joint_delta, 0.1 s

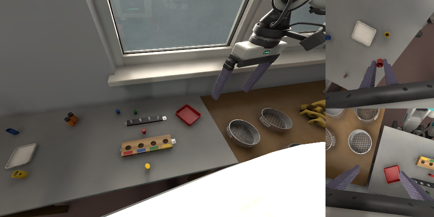R joints -13 118 23 115 -62 85 -147, 364 -362 224, 0 0 -100, 0 100 0, 128. L joints 93 91 -88 94 -90 95 -52, 362 561 120, 0 1 -100, -82 -58 -1, 23. Torso joints 327. Base. Camera 144 -23 493, 62 -19 -76, -30 -95 0

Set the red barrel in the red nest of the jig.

R501499500500500500500500 L487493511597513498657495 B500500500
